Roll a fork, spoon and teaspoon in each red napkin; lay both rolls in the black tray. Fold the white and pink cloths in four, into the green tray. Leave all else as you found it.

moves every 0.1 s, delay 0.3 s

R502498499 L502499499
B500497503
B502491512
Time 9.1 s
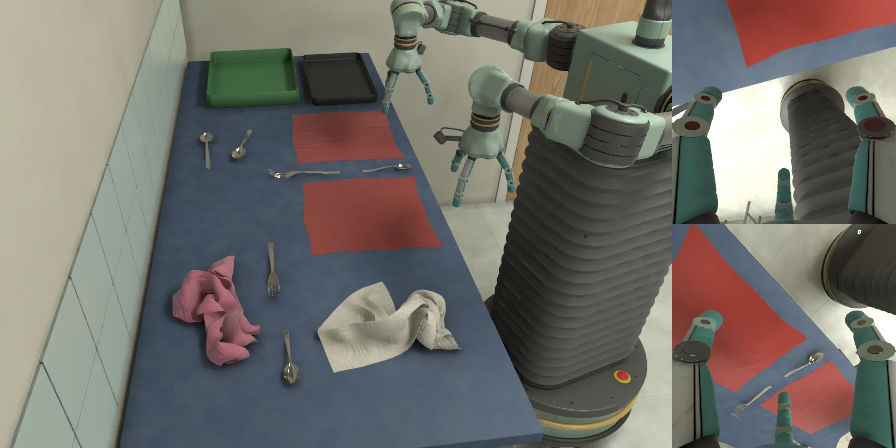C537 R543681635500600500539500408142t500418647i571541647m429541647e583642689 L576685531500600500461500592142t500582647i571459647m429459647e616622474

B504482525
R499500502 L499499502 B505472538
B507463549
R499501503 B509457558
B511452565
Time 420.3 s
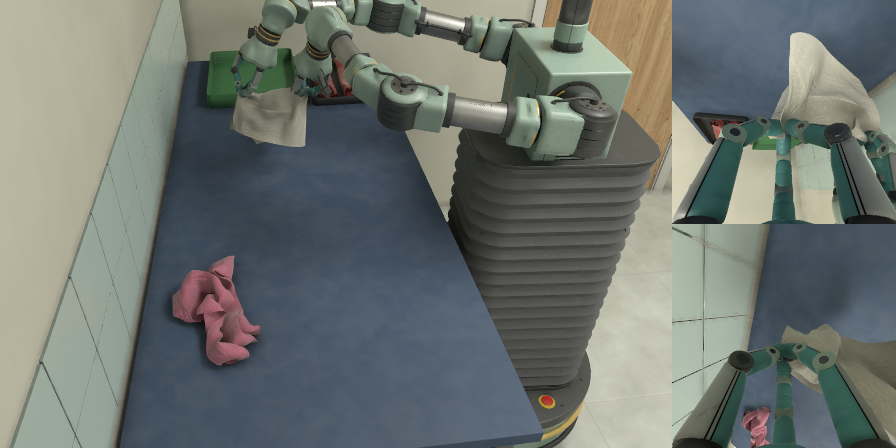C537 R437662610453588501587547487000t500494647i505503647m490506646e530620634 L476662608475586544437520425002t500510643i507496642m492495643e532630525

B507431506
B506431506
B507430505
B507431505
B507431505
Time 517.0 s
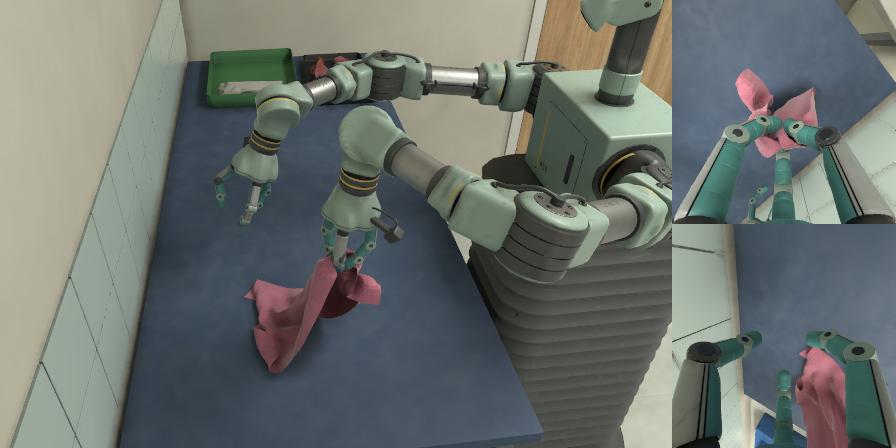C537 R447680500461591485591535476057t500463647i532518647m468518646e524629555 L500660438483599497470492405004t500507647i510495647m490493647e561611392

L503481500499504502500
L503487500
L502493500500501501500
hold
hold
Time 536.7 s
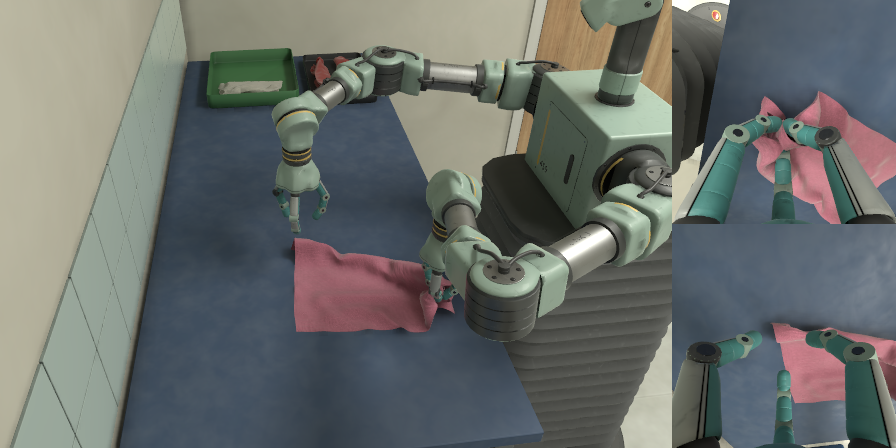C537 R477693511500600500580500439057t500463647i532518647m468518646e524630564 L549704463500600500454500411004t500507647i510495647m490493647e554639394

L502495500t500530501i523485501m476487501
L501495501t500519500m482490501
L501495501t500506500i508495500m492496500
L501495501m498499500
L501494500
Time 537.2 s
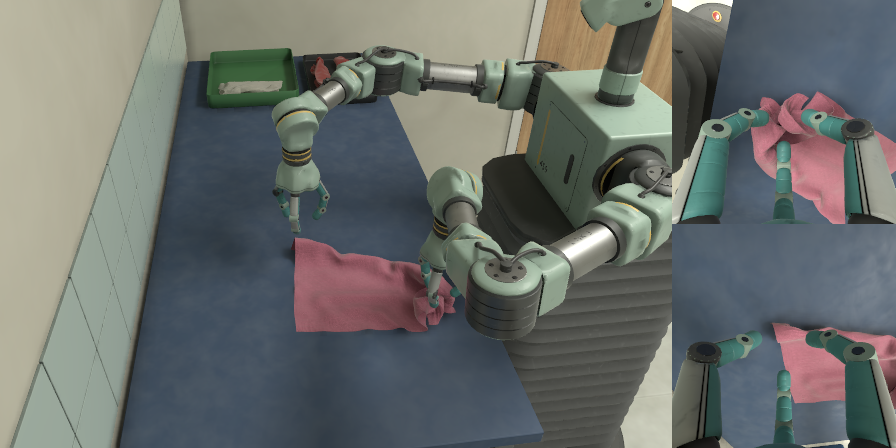C537 R477693511500600500580500439057t500463647i532518647m468518646e524630564 L549703463500600500454500411050t500535647i528484646m472484647e554638394

L501495500
L501496500
hold
hold
hold
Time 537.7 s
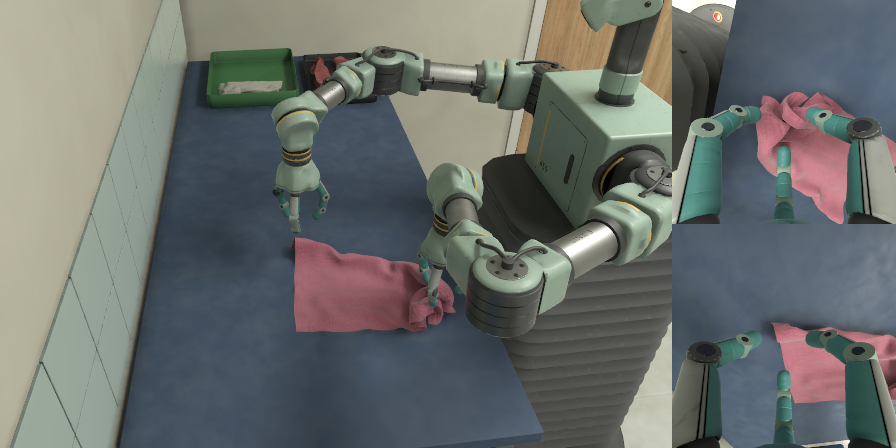C537 R477693511500600500580500439057t500463647i532518647m468518646e524630564 L549701463500600500454500411058t500537647i532481646m468482647e554637394

L498491500500501500500
L495483500
L492476500
L491475499500502500500
L489473499
L486474498500502500500
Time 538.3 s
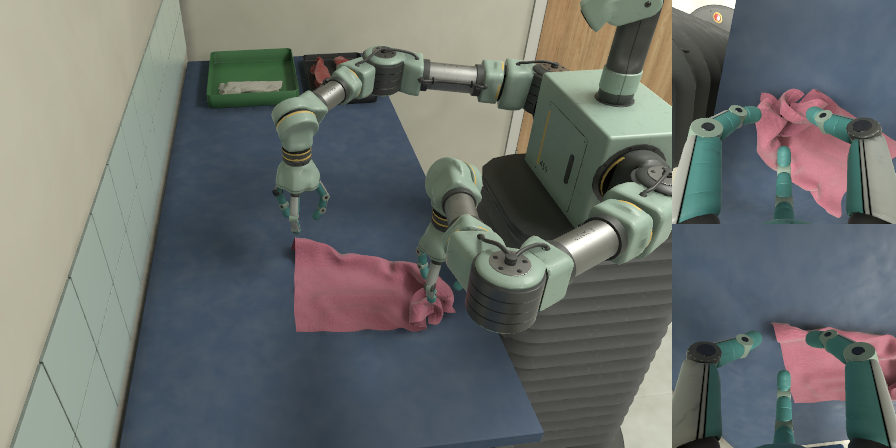C537 R477693511500600500580500439057t500463647i532518647m468518646e524630564 L547697463500600500453500412058t500537647i532481646m468482647e555635394

L478481498500503500500
L470489497500504500500
L462497496500504500500
L456501496500504501500
L452503495500505501500
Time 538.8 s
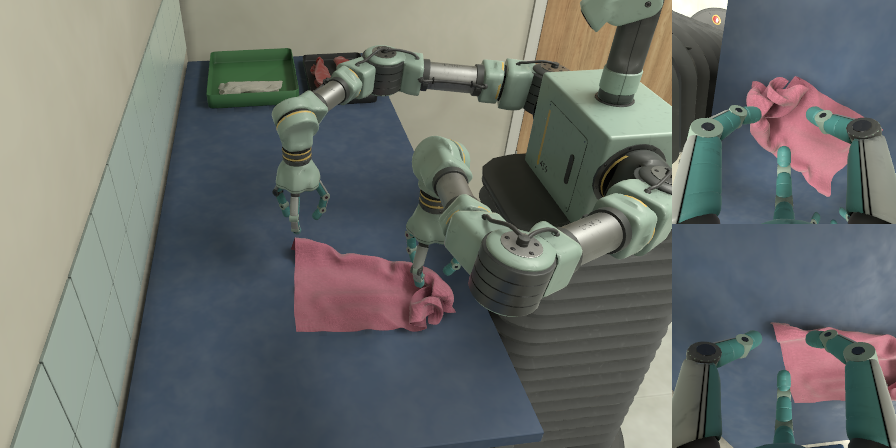C537 R478693511500600500580500439057t500463647i532518647m468518646e524630564 L538687462500600500449500414058t500537647i532481646m468482647e555626394

L451504495500506501500
L450504495500505501500
L450504495500505501500
L451504495500505501500
L453504495499505501500
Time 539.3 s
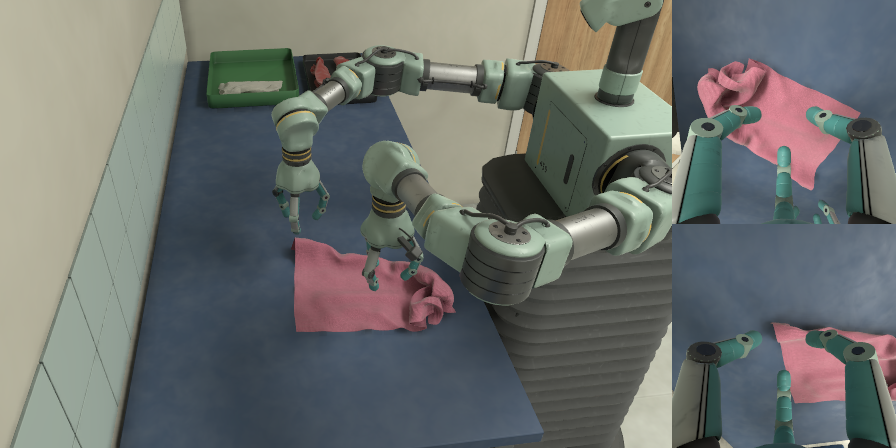C537 R477693511500600500580500439057t500463647i532518647m468518646e524630564 L518688460501600500443501418058t500537647i532481646m468482647e553626398

L458506496499504501500
L464510496500503501500
L472516497500502501500
L478522497
L483524498
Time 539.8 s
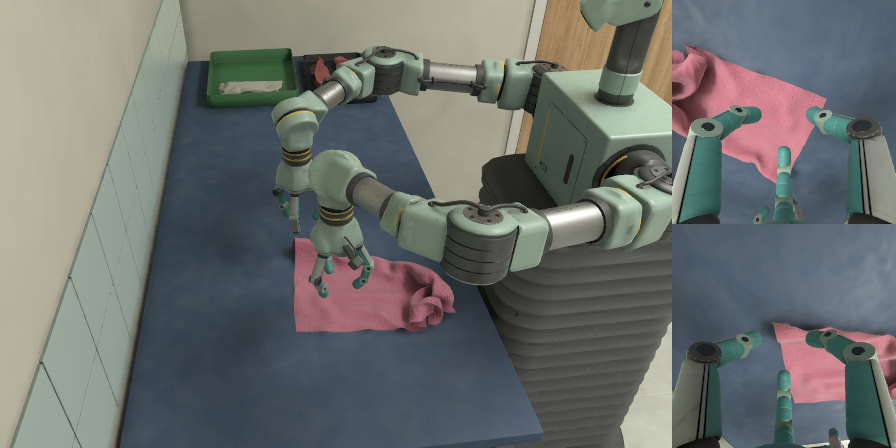C537 R477693511500600500580500439057t500463647i532518647m468518646e524630564 L496691457500600500437500422058t500537647i532481646m468482647e547626408

L486523498
L488521499
L490518499
L494511499
L498504499
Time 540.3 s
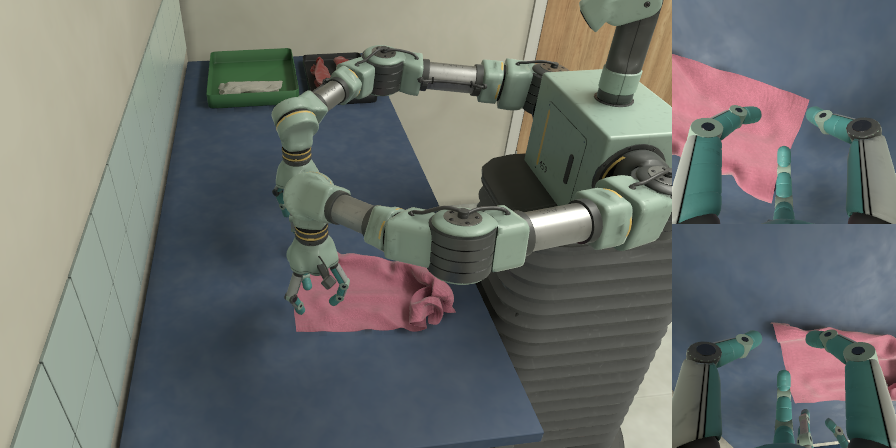C537 R477693511500600500580500439057t500463647i532518647m468518646e524630564 L486701456500600500436500423058t500537647i532481646m468482647e543633415

hold
hold
hold
R502502500 L501500500
R502505500 L501502500
R503509499500499500500 L501504500
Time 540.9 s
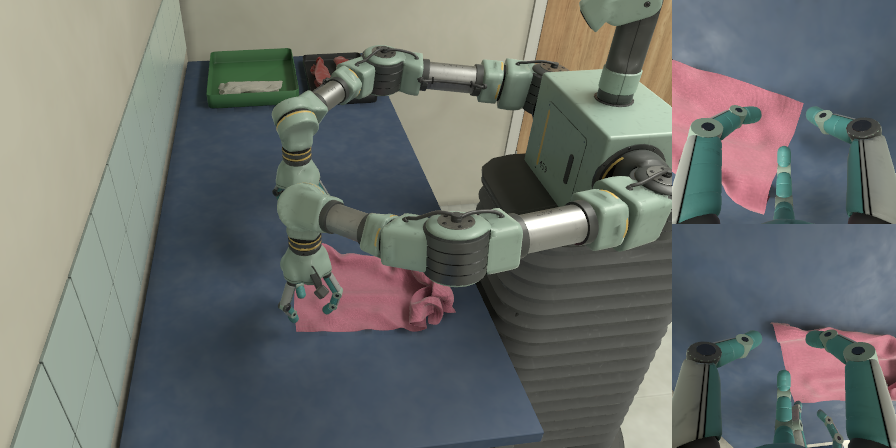C537 R477693511500600500580500439057t500463647i532518647m468518646e524630564 L483705456500600500436500423058t500537647i532481646m468482647e542636417

R503510499 L501505500
R503513499500499500500 L501506500
R503514499500498500500 L501506499
R503516499 L502507499
R503517499500498500500 L501508499
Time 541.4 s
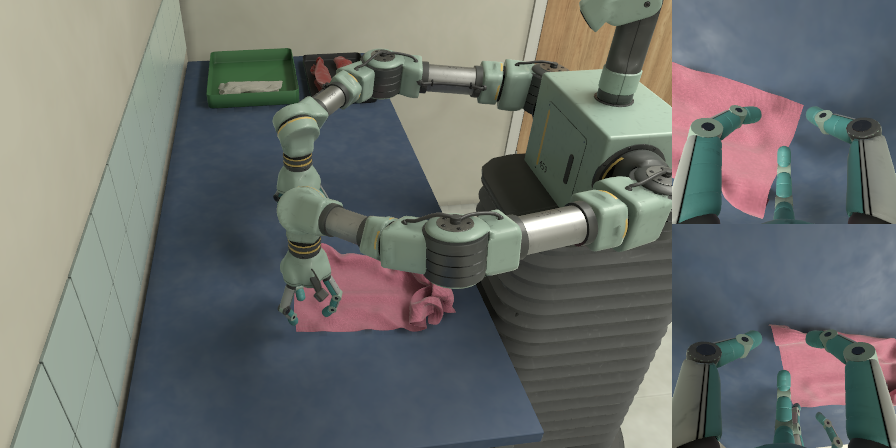C537 R478697511500600500580500440057t500463647i532518647m468518646e524633564 L483708456500600500436500423058t500537647i532481646m468482647e542638417

R503517499500498500500 L501509499
R503516498 L501508500
R503514499499498501500 L501506500
R503512499 L501505500
R503510500500498500500 L502504499
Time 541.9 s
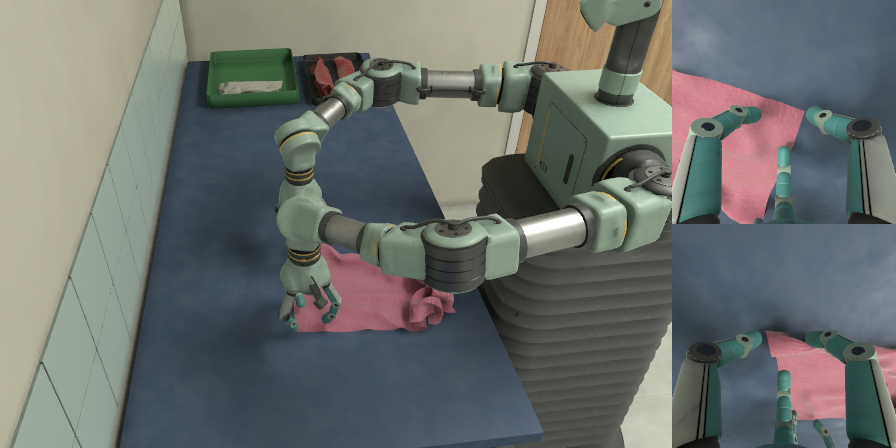C537 R479705510500600501582500443057t500463647i532518647m468518646e524637564 L483712455500600500436500423058t500537647i532481646m468482647e542640418

R503508499 L502504500
hold
R501501500
hold
hold
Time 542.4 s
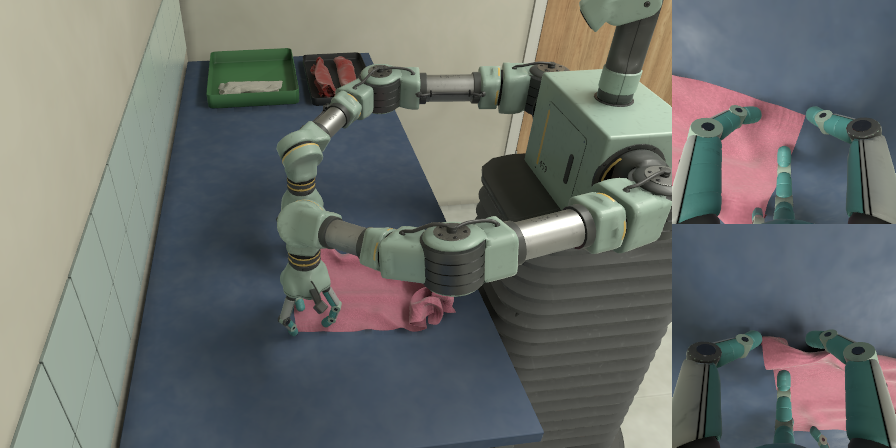C537 R479710509500600500583500445057t500463647i532518647m468518646e524641564 L483714455500600500436500423058t500537647i532481646m468482647e542642418

Li499501501
Rt500505500i496498500m503498500 Lt500495500i497502501m504502500
Ri495497500m504498500 Li496502500
Rt500506500m504498500 Lt500494500i496503500m504502500
Rt500506500i495497500m504498500 L502501501t500495500i496503500m504502500
Rt500506500i495497500m504498500 Lt500495500i496502500m504502500
Rt500506500i495497500m504498500 L503501501t500495500i496502500m504502500
